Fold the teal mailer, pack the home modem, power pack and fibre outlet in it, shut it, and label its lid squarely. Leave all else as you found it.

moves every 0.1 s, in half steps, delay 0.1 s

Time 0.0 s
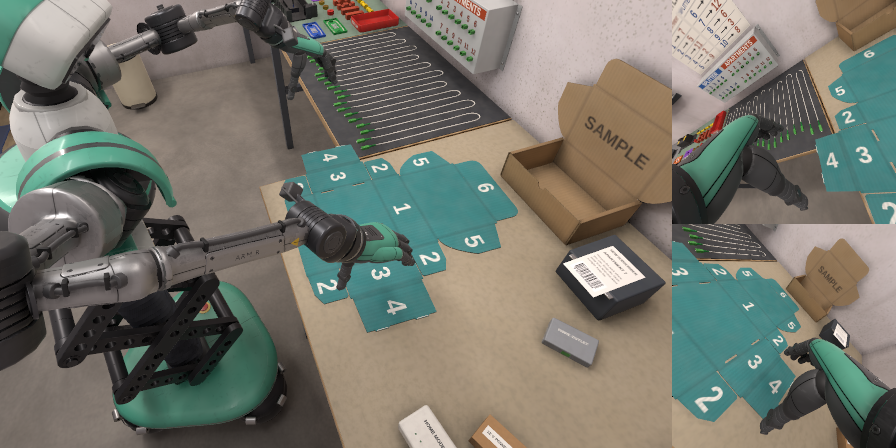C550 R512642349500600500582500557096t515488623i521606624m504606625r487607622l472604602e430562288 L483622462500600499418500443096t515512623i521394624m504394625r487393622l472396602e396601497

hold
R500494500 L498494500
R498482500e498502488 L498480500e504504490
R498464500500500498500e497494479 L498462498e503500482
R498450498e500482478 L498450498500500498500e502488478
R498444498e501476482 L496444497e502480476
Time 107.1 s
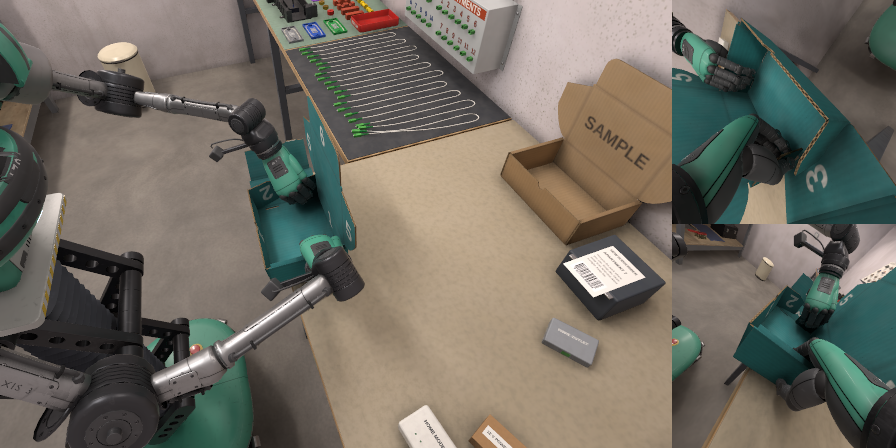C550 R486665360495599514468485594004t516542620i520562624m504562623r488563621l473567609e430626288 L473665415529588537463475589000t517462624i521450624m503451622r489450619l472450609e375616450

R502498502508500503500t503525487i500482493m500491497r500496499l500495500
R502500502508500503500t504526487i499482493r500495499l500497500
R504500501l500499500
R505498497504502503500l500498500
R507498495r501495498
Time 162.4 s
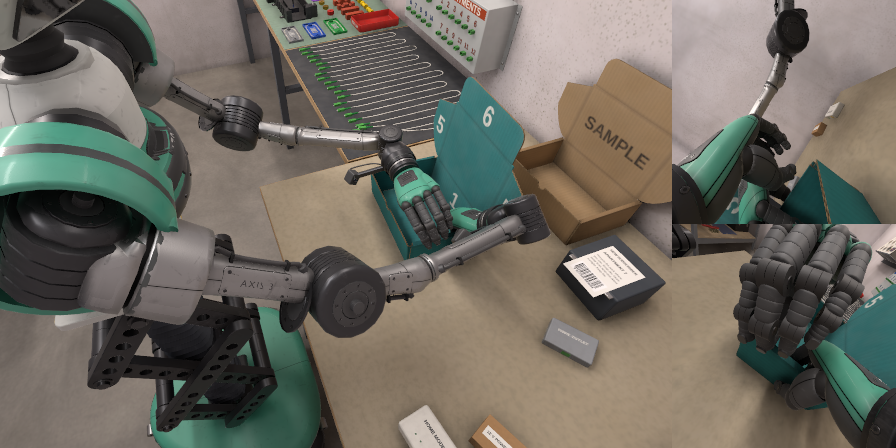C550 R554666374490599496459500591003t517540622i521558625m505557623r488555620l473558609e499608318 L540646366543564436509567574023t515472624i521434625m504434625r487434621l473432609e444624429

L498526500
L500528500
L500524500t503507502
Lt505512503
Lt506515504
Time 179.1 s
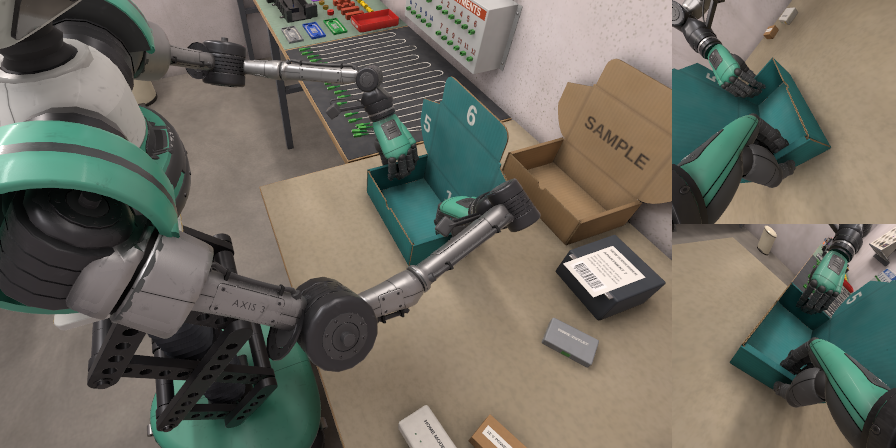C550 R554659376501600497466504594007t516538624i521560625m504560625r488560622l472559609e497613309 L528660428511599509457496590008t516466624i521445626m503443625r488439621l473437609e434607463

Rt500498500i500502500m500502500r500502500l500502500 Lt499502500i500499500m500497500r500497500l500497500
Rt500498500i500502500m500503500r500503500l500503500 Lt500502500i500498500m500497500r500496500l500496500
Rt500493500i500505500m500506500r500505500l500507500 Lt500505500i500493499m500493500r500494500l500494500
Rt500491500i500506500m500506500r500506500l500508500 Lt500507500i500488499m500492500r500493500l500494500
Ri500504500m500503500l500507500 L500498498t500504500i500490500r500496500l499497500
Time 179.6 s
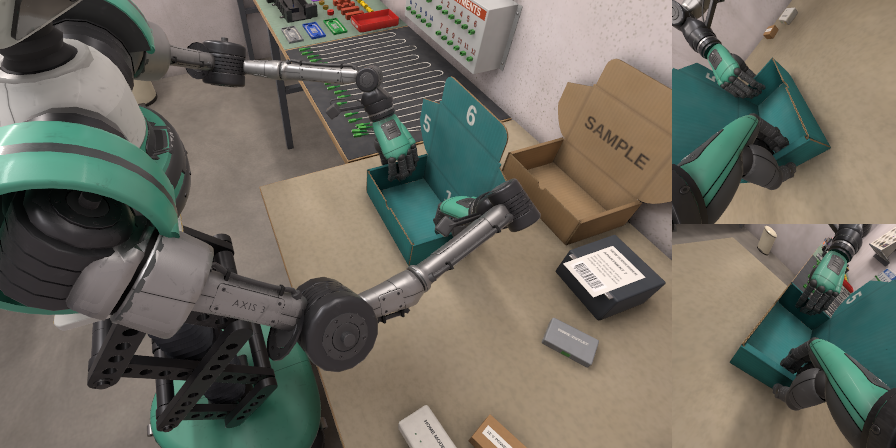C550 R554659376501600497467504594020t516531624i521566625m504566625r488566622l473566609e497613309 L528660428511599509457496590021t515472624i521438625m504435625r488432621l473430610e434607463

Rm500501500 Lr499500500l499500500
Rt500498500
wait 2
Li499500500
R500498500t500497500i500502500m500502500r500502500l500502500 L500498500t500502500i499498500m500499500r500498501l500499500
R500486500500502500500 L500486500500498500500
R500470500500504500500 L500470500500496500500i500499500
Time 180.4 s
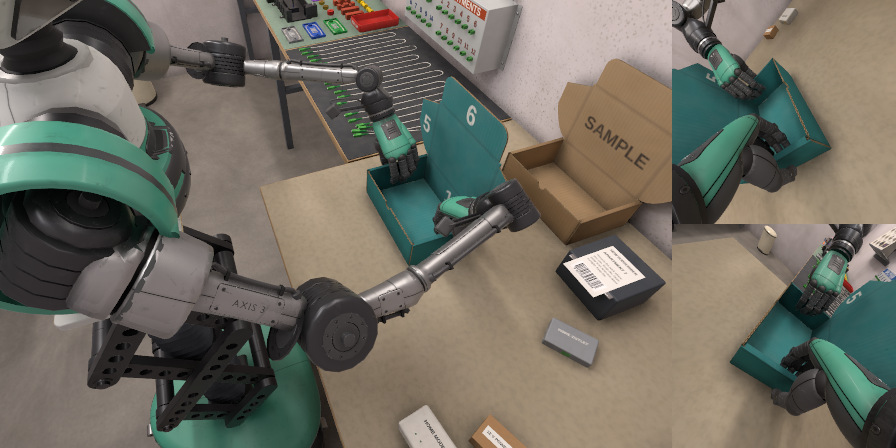C550 R554659376501600497467504594027t515526624i522568625m504568625r488569622l473571609e497613309 L528659427511599509457496590028t515474624i521431626m504432625r487431622l472429610e434607463

R500448498500506500500 L500448500500492500500
R500434498500508500500 L498434500500490500500
R500440500500508500500 L498440500500492500500
R498458500500506500500 L500458500500494500500
R500480500 L500480500
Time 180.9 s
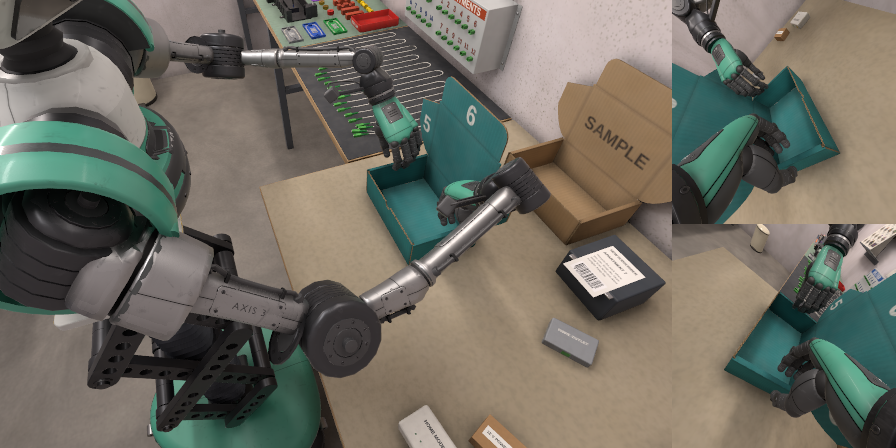C550 R554646376501600497472504596030t515524624i522569625m504569626r488570622l473572609e498611306 L528646427511599510451496587030t515475624i521431626m503431625r487430622l472429610e434603466

hold
hold
hold
R498498500 L488492514497492495500t500503500i500497500m501497500r500497500l500497500
L473484532491482492500t500509500i500492500m501491500r500492500l500491500
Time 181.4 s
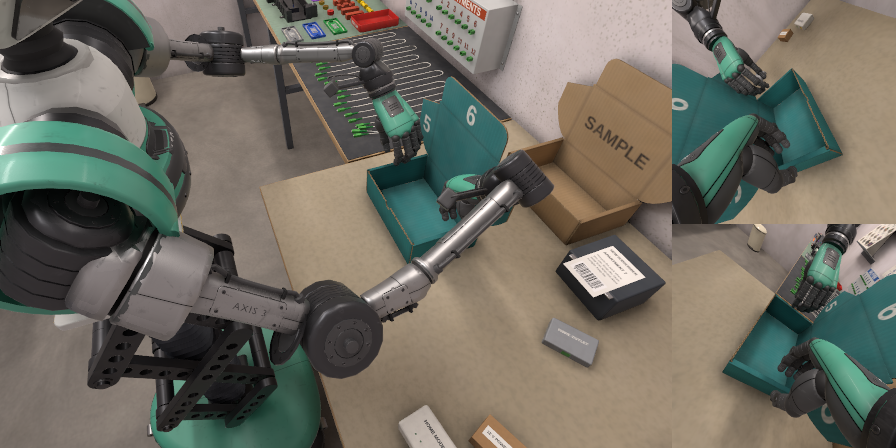C550 R554645376501600497473504596030t515524624i522569625m504569626r488570622l473572609e498611306 L528645427510599510450496587030t515476624i521431626m504431625r487430622l472429610e432603467

L454478561486470488500t500514500i500487500m500486500r500488500l501489500
L442476582481460483500t500517500i500484500m500484500r500484500l501487500e384484554
L444484598479452480500i500488500m500488500r500488500l500490499e375474548
L453496604477452482500l500495499e385472534
L467510606477454482500l500497499e401468522
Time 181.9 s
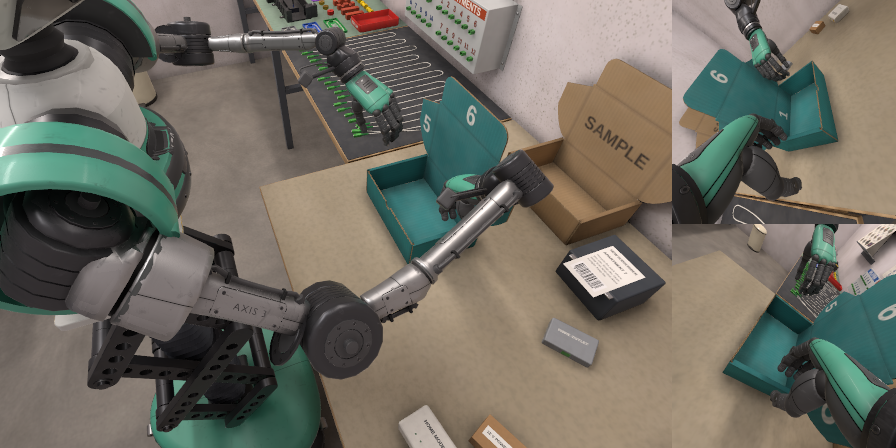C550 R554645376501600497473504596030t515524624i522569625m504569626r488570622l473572609e498611306 L517640446522598501426516565068t515494624i521412626m504412626r487412622l473412609e405599478

L474522607479454482500
L484532609481456483500
L491538606483458483500
L497546603484460485500
L503550594486464486500
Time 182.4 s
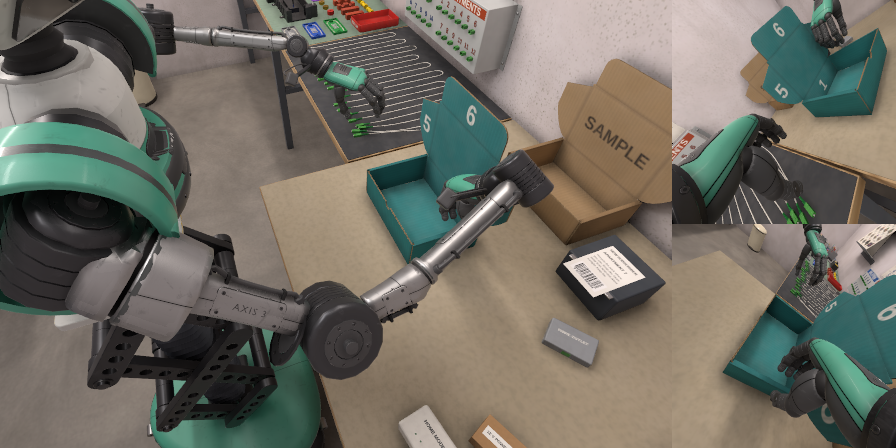C550 R554645376501600497473504596030t515524624i522569625m504569626r488570622l473572609e498611306 L512648476539592495411539524070t515496624i521411626m504411626r487411622l473409608e391596479

L506544574488472488500
L508534550493482493500
L506518525496492497500
hold
hold
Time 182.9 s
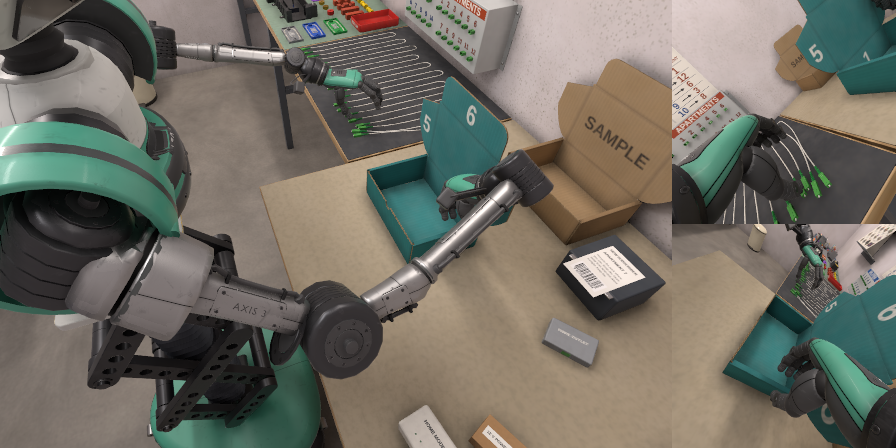C550 R554645376501600497473504596030t515524624i522569625m504569626r488570622l473572609e498611306 L514655487545589495411545508070t515496624i521411626m504411626r487411622l473409608e392603475

hold
hold
L495518505
L492536509
L495546507
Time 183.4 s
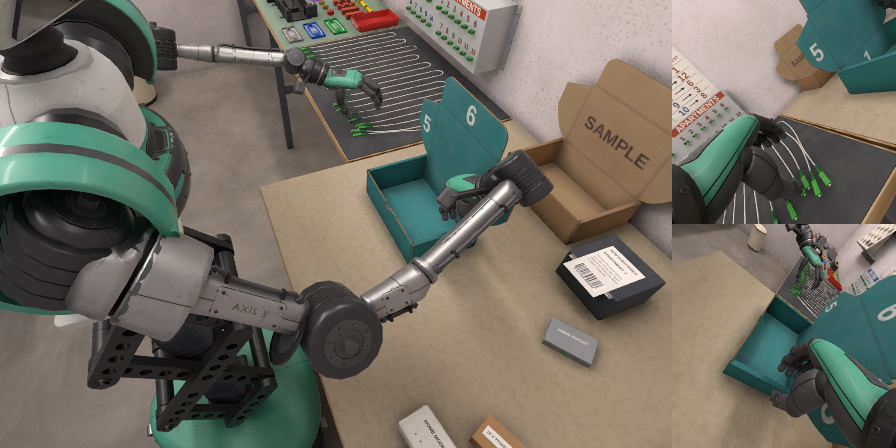C550 R554645376501600497473504596030t515524624i522569625m504569626r488570622l473572609e498611306 L513658488545589495411545509070t515496624i521411626m504411626r487411622l473409608e392605474

L500540502
L505528497
L510512489
L513504480
L519504473
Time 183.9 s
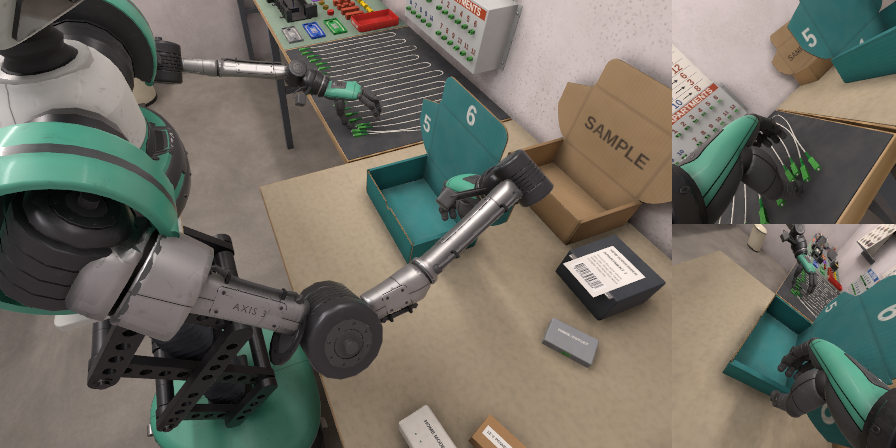C550 R554645376501600497473504596030t515524624i522569625m504569626r488570622l473572609e498611306 L514664487545589495411545509070t514496624i521411626m504411626r487411622l473409608e394609472

L521504471
L521504469t503500501
L520504467500498498500e512494504
L516504466e509492506
L514504464t504501501e509492506
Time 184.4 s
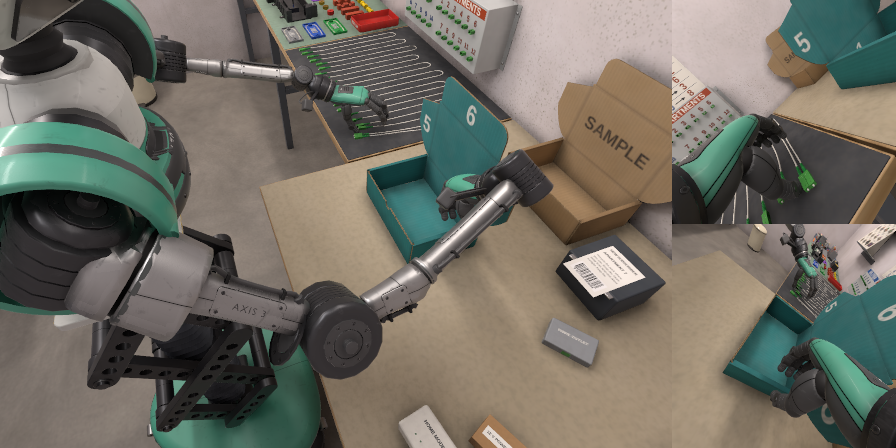C550 R554645376501600497473504596030t515524624i522569625m504569626r488570622l473572609e498611306 L519664480545589496411545509069t513495625i521411626m504411626r487411622l473409608e397607473

L511504467e508494503
L503496480t505502500e501492504
L493486493e490486509
L482456499e476462520
L474432496t499500500
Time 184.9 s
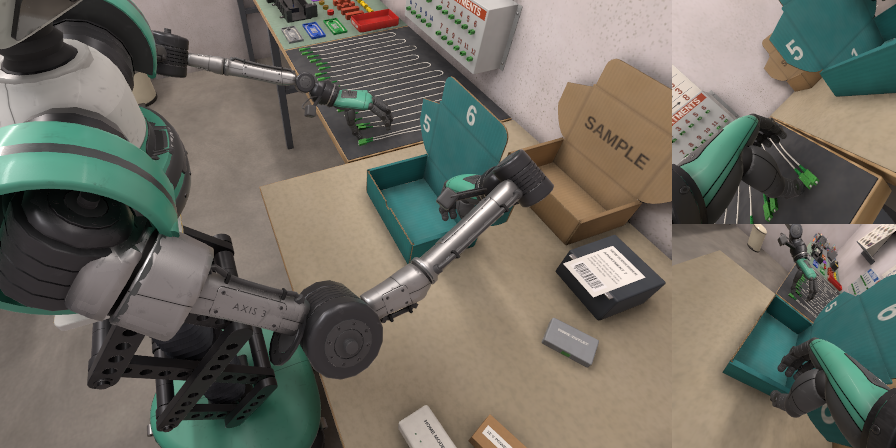C550 R554645376501600497473504596030t515524624i522569625m504569626r488570622l473572609e498611306 L520663476545589496411545508071t517496625i521411626m504411626r487411622l473409608e396603476

L475428492t498500500
L483444491
L493466495
hold
hold
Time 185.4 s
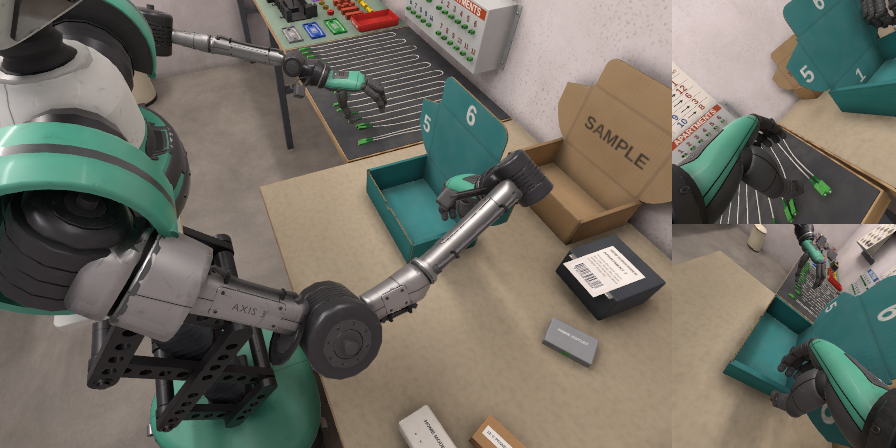C550 R554645376501600497473504596030t515524624i522569625m504569626r488570622l473572609e498611306 L515649475546589496411546508071t516496625i521411626m504411626r487411622l473409608e391594479

L500500500
R500498498500502500500t500497500i499503500m500503500r500503500l500503500 Lt499502500i500497500m500497500r500497500l500498499
R507496485503510496500t500492500i499509500m500509500r500508500l500509500 L499494494502504502500
R513494468506522491500t500487500i500513500m500514500r500512500l500513500 L498492488503508505500m500498500
R523490443507538483500t500484500i500516500m500516500r500516500l500513500 L497488483505512505500l499497499
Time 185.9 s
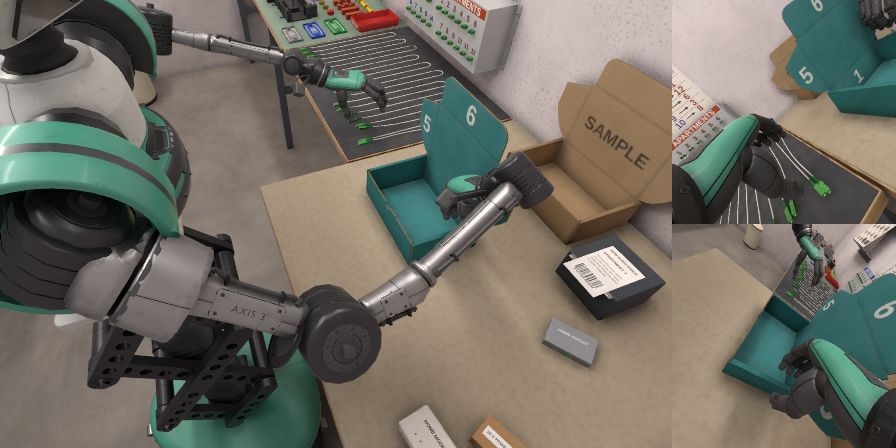C550 R555644373504600498480503598046t515517624i521578625m504578626r488577622l473581610e497613302 L515648474544590496411544511075t515498625i521408626m504408626r487408622l474410609e391594479

R529486422510552475500t500482500i500517500m500517500r500517500l500513498 L497486479505514505500
R532488406510558473500i500513500r500513499l500509498 L496482473507518507500
R527494399508558475500t500492500i500507500l500507497 L494478465509522510500
R513498393504554478500r500503500 L494476463511526510500
R498502390501552482500 L494476463513526510500
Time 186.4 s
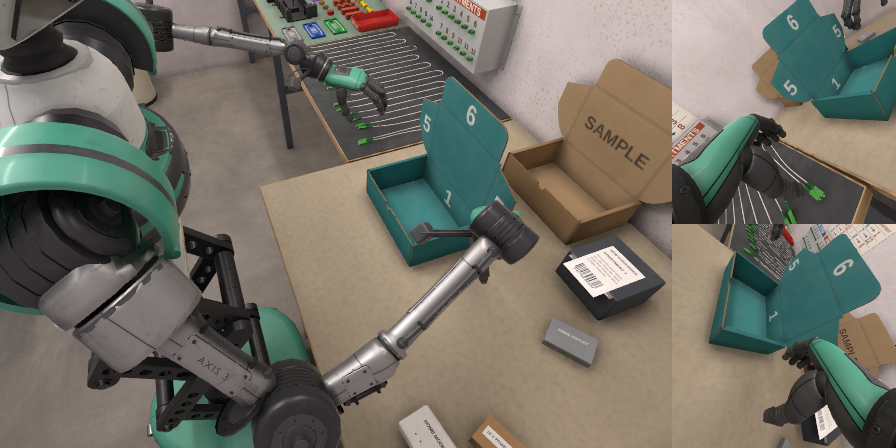C550 R563642349525597498528495596082t515498624i521596626m504595626r488596621l473593608e483620279 L514644466537593495412537529075t515498625i521408626m504408626r487408622l473407608e393592480

R480504389499546484500m500501500e418510418 L496476463513526510500
R465504391496542485500e413506425 L494478463510526512500
R453504393494538487500e408500432 L494478463510528512500
R448504396492538489500e404498442 L494476463510528512500
R444508398491536490500e400498457 L494476463510526512500
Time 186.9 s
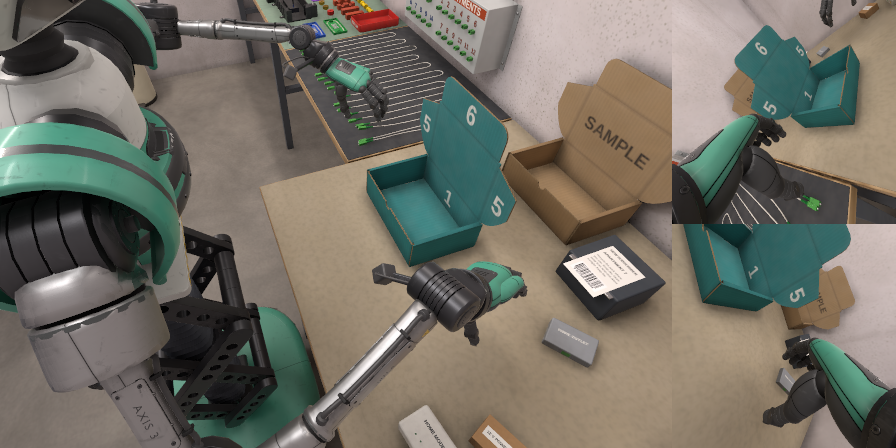C550 R553642319535592483562491578082t515498624i521596626m504595626r488596622l473594608e460620260 L512638456526597498420523555075t515498625i521408626m504408626r487408622l473407608e397592480

R443510400491536490500e395504471 L494478463512526512500
R439512399491534492500e389506486 L496476463513526510500
R437516401489532492500 L496478463511524510500
R438518405489532492500 L497480469509520508500
R443524416491528494500 L496488477507516507500
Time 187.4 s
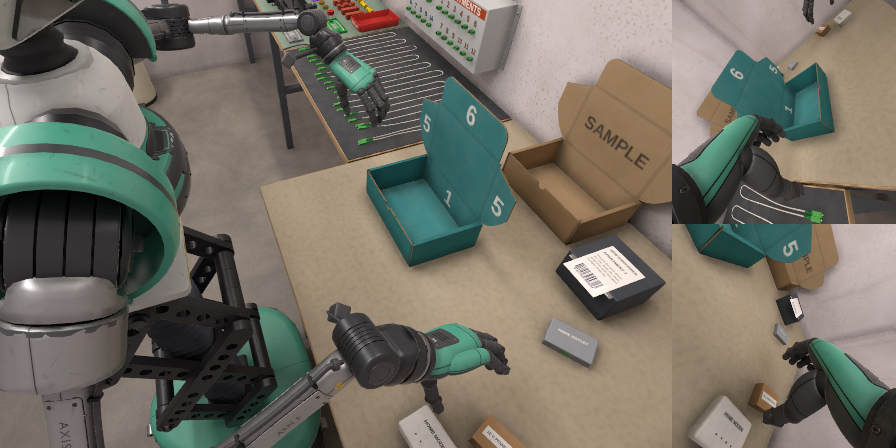C550 R539644296536588468579489560082t515498624i521596626m504595626r488596622l473594608e431621256 L510633448518598502431511571075t515498625i521408626m504408626r487408622l473407608e405593480

R461532443494520497500 L497490483505512507500
R480536472496510499500 L498490486503510505500
R493526491 L502494490502506502500
L501498496
hold
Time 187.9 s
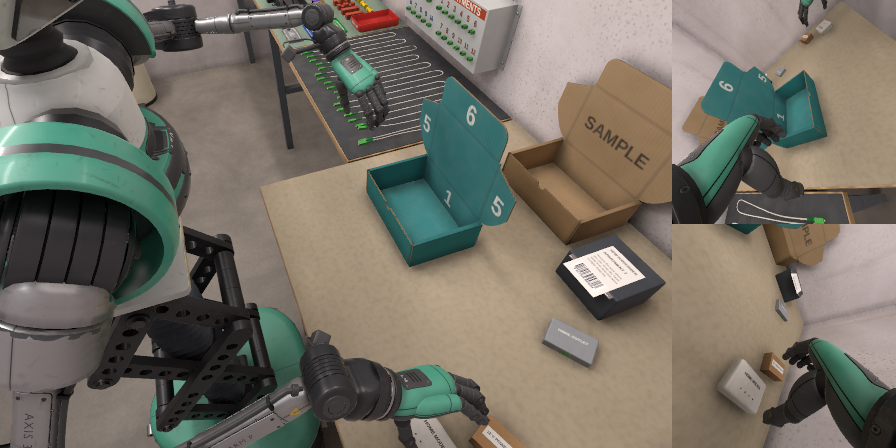C550 R534650288535586463584489553082t515498624i521596626m504595626r488596622l473594608e421621259 L510631445515599504436507577075t515498625i521408626m504408626r487408622l473407608e408593479

hold
R499522494500504500500
R500546488500506500500
R500562488
R499564494500502500500
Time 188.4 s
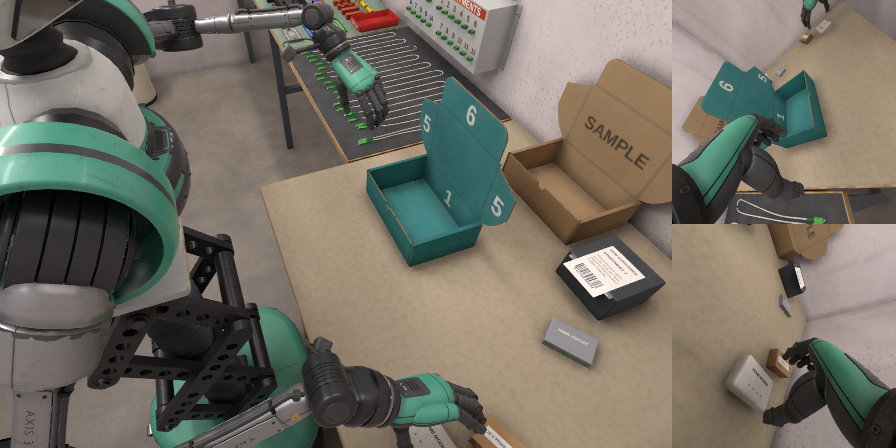C550 R534660286533586462586489551082t515498624i521596626m504595626r488596622l473594608e419623262 L510631445515599504436507576075t515498625i521408626m504408626r487408622l473407608e408593479

R498560498
R498548502
R500526502
R500510500
Rt501501500
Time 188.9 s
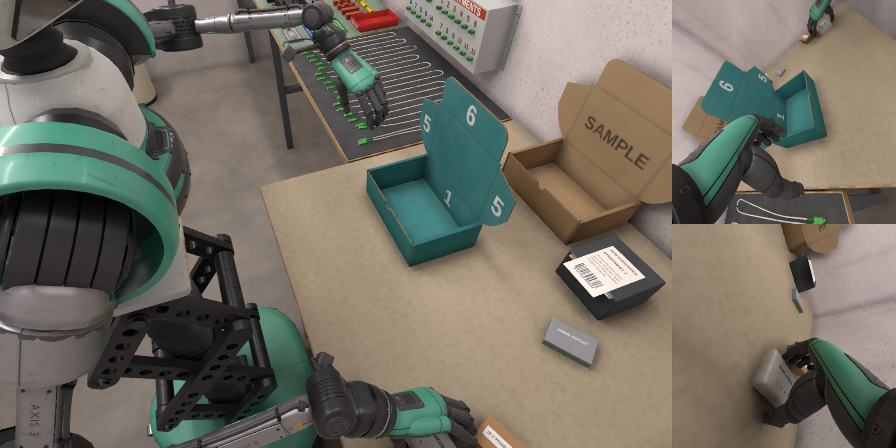C550 R534668286533586461586490550083t514498624i521596626m504595626r488596622l473594608e418625265 L510631445515599504436507576075t515498625i521408626m504408626r487408622l473407608e408593479

Rt501503500i500498500m500498500r500498500l499496501
Rt501505500i500496500m500496500r500496500l499494502
Rt501506501i500496500m500496500r500496500l499494501
Rt501507501i500496500m500495500r500496500l499498500
Ri500496500m500495500r500496500l499501499
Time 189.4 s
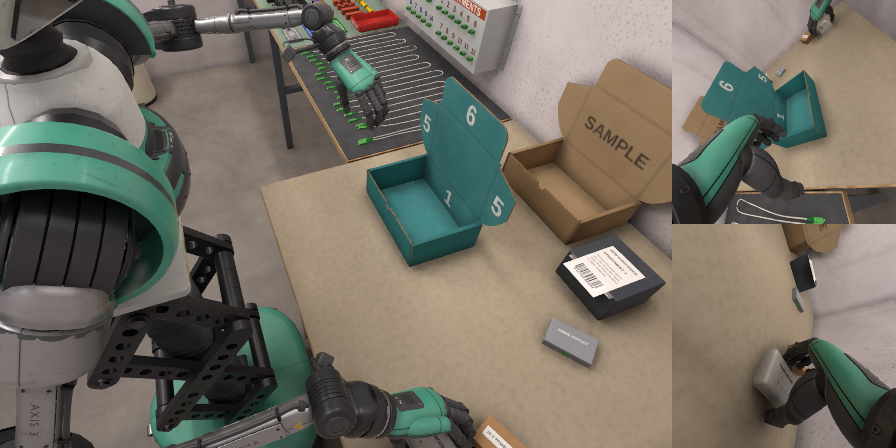C550 R533668286533586461586490550076t513500624i521591626m504591626r488592622l473583611e418625265 L510631445515599504436507576075t515498625i521408626m504408626r487408622l473407608e408593479

Rt502505500i500496500m500495500r500496500l499503498
Ri500496500m500495500r500496500l499504498
Rt502504500i500496500m500495500r500496500l499504498
Rt502506501i500496500m500495500r500495500l499508498
Ri500496500m500495500r500495500
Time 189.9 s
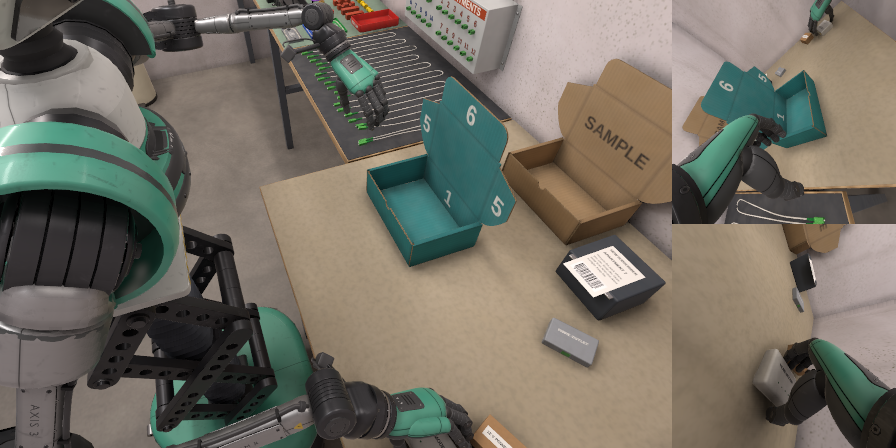C550 R534668286533586461586490550066t513503624i521585626m504583626r488585622l473584611e418625264 L510631445515599504436507576075t515498625i521408626m504408626r487408622l473407608e408593479

Rt502506500i500496500m500494500r500495500
Rt503504500i500495500m500494500r500495500
Rt503504500i500495500m500494500r500495500
Rt502505500i500495500m500499500r500495500
Rt502501500i500495500r500495500
